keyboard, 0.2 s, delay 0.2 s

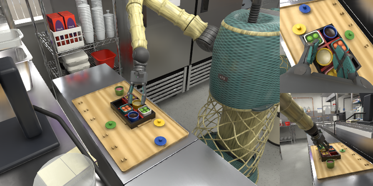R -40 668 887, -12 78 -62, -98 0 19, 52. Base. Camera 739, -2 57 82, 100 4 0

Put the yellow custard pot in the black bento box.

> x6
